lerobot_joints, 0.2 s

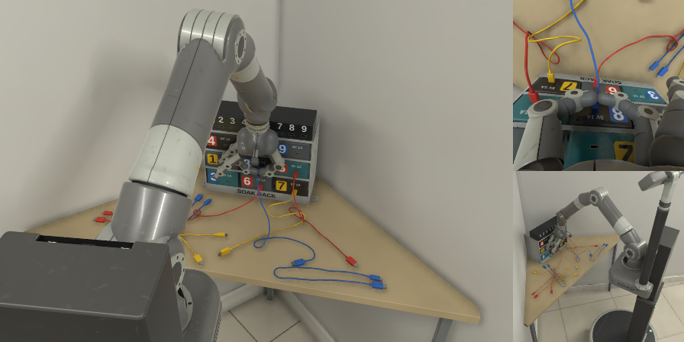R joints 13 48 4 88 -11 41 -110, 713 -104 122, 17 2 -99, 2 100 2, 0, tips 0 -13 160, 30 114 165, 0 8 161, -30 115 165. Torso joints 813. Base. Camera -419 -239 955, 80 10 -59, 12 -99 -1
{"j1.pos": 13.0, "j2.pos": 48.1, "j3.pos": 4.0, "j4.pos": 87.6, "j5.pos": -10.7, "j6.pos": 40.7, "j7.pos": -109.7, "grip.pos": 0, "thumb_x.pos": 0.0, "thumb_y.pos": -13.0, "thumb_z.pos": 159.9, "index_x.pos": 30.3, "index_y.pos": 114.4, "index_z.pos": 164.7, "middle_x.pos": 0.0, "middle_y.pos": 7.7, "middle_z.pos": 161.3, "ring_x.pos": -30.3, "ring_y.pos": 114.9, "ring_z.pos": 165.0, "t1.pos": 812.6, "forward.pos": 0.0, "left.pos": 0.0, "turn_left.pos": 0.0}

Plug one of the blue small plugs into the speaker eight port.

{"j1.pos": 13.3, "j2.pos": 47.6, "j3.pos": 4.2, "j4.pos": 88.8, "j5.pos": -10.5, "j6.pos": 39.3, "j7.pos": -109.6, "grip.pos": 3, "thumb_x.pos": 0.0, "thumb_y.pos": -18.0, "thumb_z.pos": 157.9, "index_x.pos": 30.3, "index_y.pos": 122.4, "index_z.pos": 158.7, "middle_x.pos": 0.0, "middle_y.pos": 15.7, "middle_z.pos": 159.3, "ring_x.pos": -30.3, "ring_y.pos": 123.9, "ring_z.pos": 158.1, "t1.pos": 812.7, "forward.pos": 0.4, "left.pos": 0.0, "turn_left.pos": 0.0}
